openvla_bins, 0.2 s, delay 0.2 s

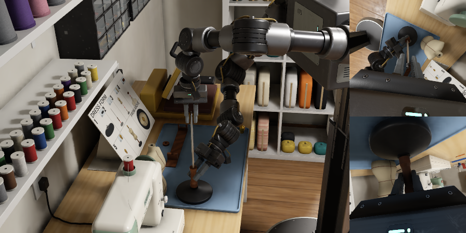R 69 219 1787, -62 76 -18, 63 36 -68, 21. L 58 8 1668, 5 87 49, -100 2 6, 17. Base. Camera 1167, -5 -87 -50

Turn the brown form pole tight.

128 128 128 130 144 136 0 128 128 128 123 49 83 40 128 128 128
